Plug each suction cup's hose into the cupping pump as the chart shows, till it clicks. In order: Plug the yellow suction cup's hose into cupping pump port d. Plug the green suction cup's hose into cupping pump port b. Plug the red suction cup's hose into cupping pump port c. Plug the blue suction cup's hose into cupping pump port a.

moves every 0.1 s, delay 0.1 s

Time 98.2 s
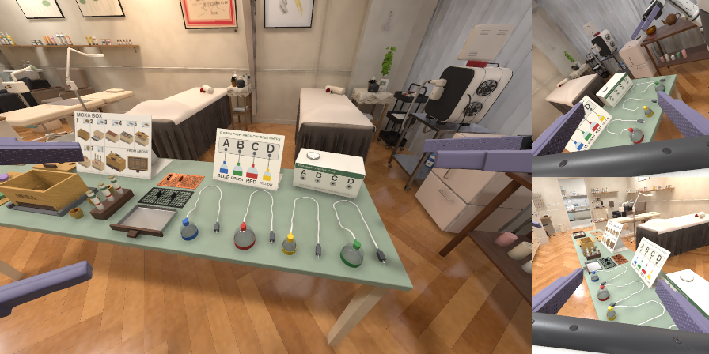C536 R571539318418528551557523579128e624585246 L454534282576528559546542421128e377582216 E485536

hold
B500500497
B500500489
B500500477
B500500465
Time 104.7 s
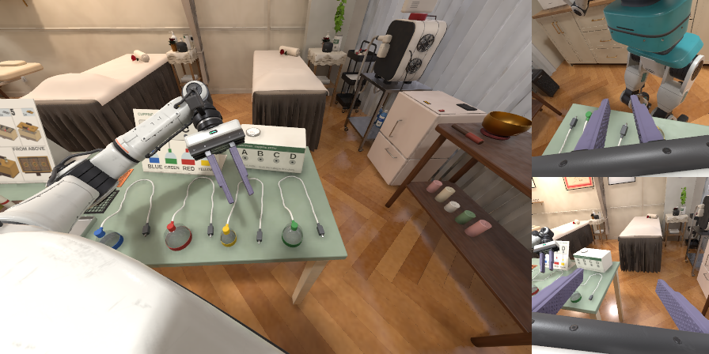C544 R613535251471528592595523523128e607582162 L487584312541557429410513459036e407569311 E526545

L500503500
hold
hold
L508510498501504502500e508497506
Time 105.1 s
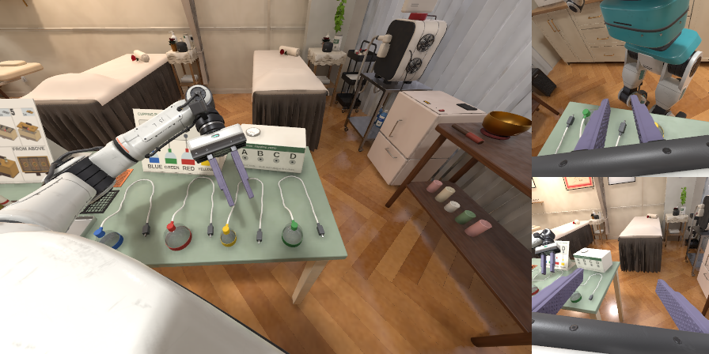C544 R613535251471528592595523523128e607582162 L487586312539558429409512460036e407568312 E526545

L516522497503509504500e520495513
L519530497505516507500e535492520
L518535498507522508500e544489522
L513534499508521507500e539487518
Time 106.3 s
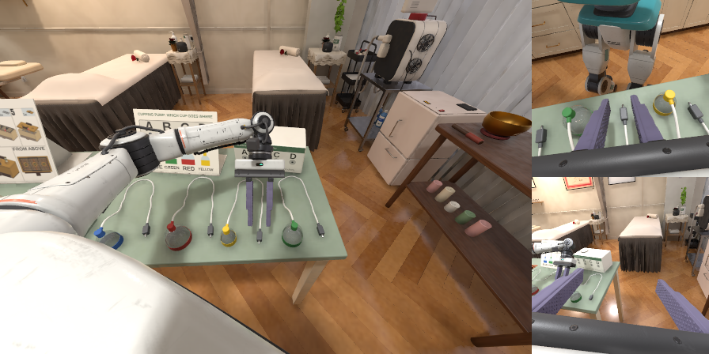C544 R613535251471528592595523523128e607582162 L496610311499572430400500502036e430560323 E526545

L500509500
L499519500500501500500
L499524500
L499525500
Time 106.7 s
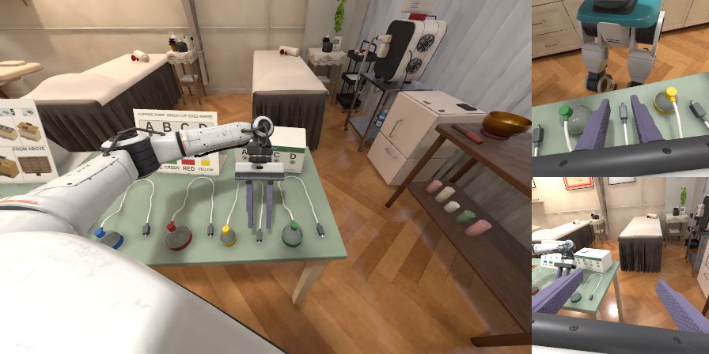C544 R614535251471528592595523523128e607582162 L496614311499572430400500503036e430561323 E526545

L500521500
L500516501
L500511500
L500507500
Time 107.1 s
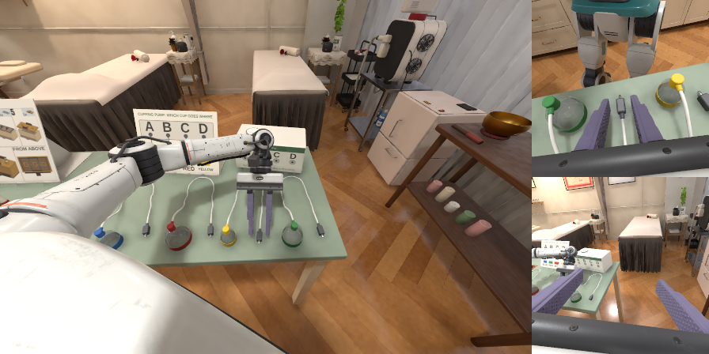C544 R613535251471528592595523523128e607582162 L496623311498572430400500503036e432565322 E526545

L500504500
hold
L500500500
L500499500500500500463
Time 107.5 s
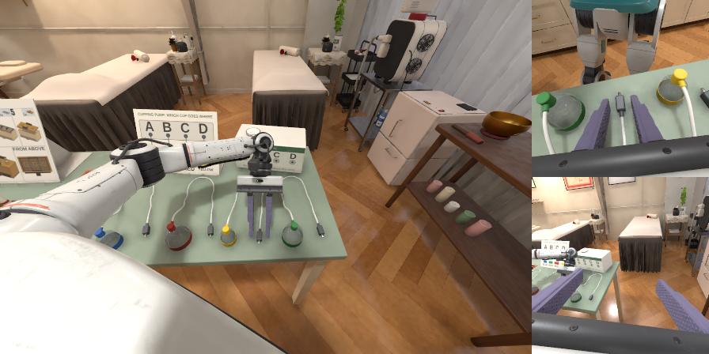C544 R613535251471528592595523523128e607582162 L496625311498572430400500503036e432566322 E526545

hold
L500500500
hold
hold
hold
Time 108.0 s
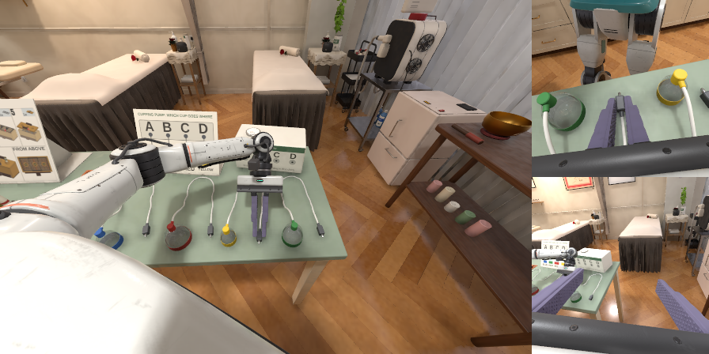C544 R613535251471528592595523523128e607582162 L496625311498572430400500503015e432566322 E526545

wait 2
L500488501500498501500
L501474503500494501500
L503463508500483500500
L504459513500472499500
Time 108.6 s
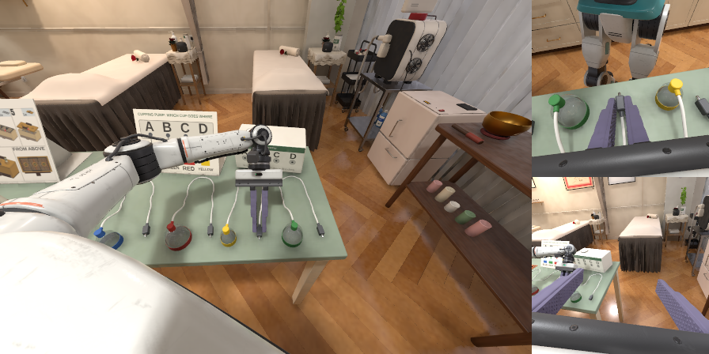C544 R613535251471528592595523523128e607582162 L496617312503572431400500495015e430564322 E526545

L505465516500467499500
L507474517499467500500
L508481517499467500500
L509485517500467499500e465488485
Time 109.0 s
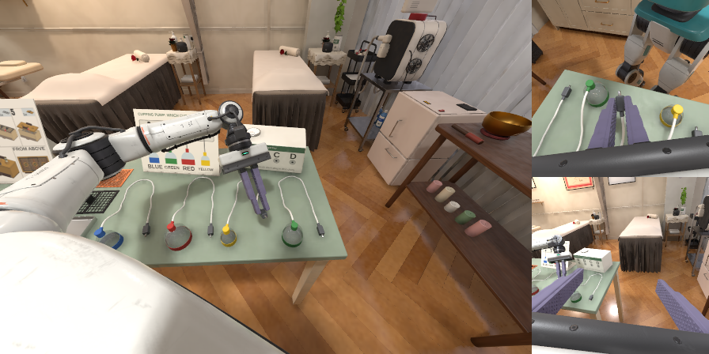C544 R613535251471528592594523523128e607582162 L499603319536572441414500448014e414558319 E526545

L508488517500467499500
L509491517499467499500
L509494516499467500500
L509496517500466500500
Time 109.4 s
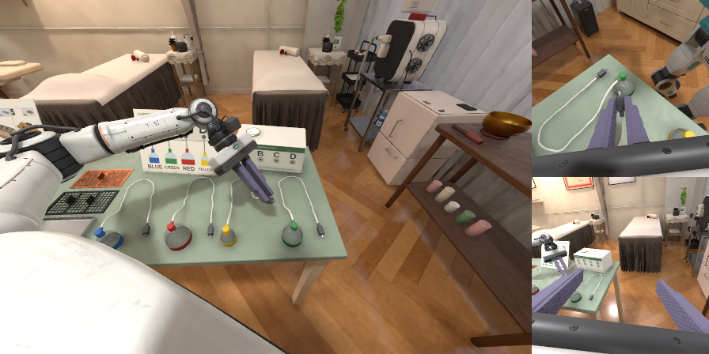C544 R614535251471528592594523523128e607582162 L503599327560572466451500413014e399553312 E526545

L510498517501466500500
L510499516500467500500
L510500515500468500500
L510502515500468500500
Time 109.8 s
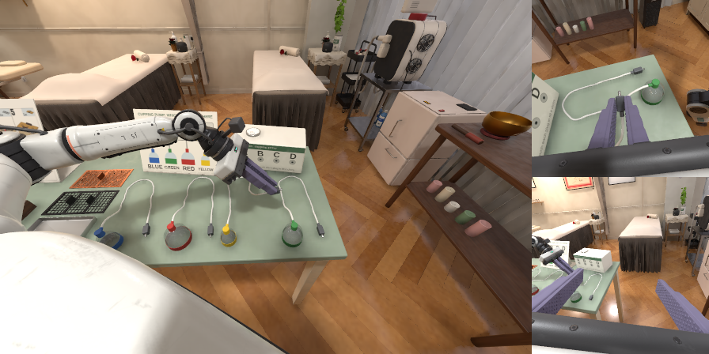C544 R613535251471528592595523523128e607582162 L507598334569573500500500400014e391550306 E526545

L511503515500468499500
L511504515500469499500
L511505516500468500500
L512506519500467500500
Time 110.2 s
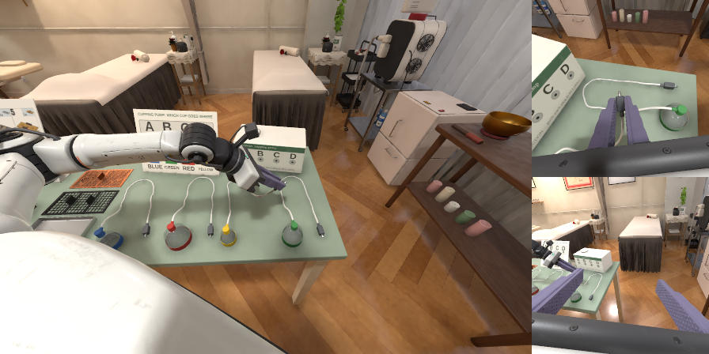C544 R613535251471528592595523523128e607582162 L512600340562572531545500411014e394552308 E526545

L512507521500466500500
L512509522500465500500
L512511524501465500500
L513513525501466500500
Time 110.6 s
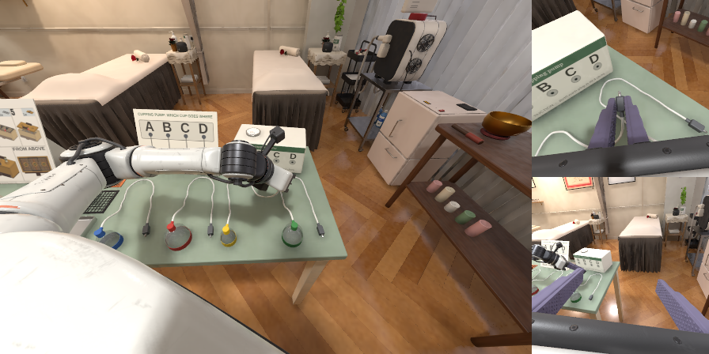C544 R613535251471528592595523523128e607582162 L518603349539572557583499445014e414562318 E526545

L511514524500470500500e557513508
L508514523500476501500e545500507
L506511521500485501500e529491506
L504509518500493500500e513491504
